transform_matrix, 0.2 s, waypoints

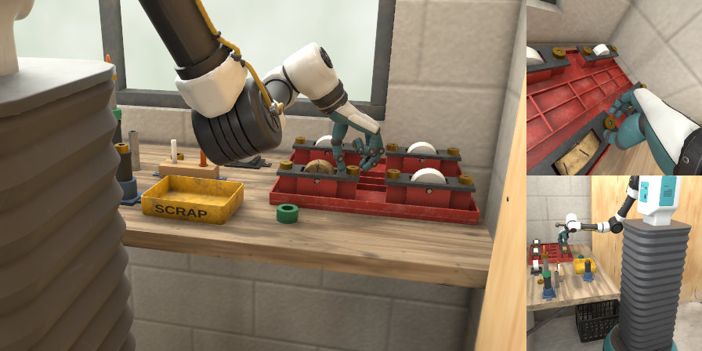R 448 -489 86, 1 0 -100, 32 -95 0, 32, tips 15 24 124, 24 70 125, 6 70 125, -10 41 66, -21 40 59. Base. Camera -542 -436 406, 93 12 -34, 13 -99 1
matrix: 0.946 0.325 0.012 0.448 0.325 -0.946 0.002 -0.489 0.011 0.002 -1.000 0.086; gripper: 0.032; thumb: 0.015 0.024 0.124; index: 0.024 0.070 0.125; middle: 0.006 0.070 0.125; ring: -0.010 0.041 0.066; little: -0.021 0.040 0.059
base: 0.000 0.000 0.000

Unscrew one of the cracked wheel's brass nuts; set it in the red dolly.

matrix: 0.989 -0.149 0.000 0.449 -0.149 -0.989 0.004 -0.488 -0.001 -0.004 -1.000 0.084; index: 0.024 0.071 0.125; middle: 0.006 0.071 0.125
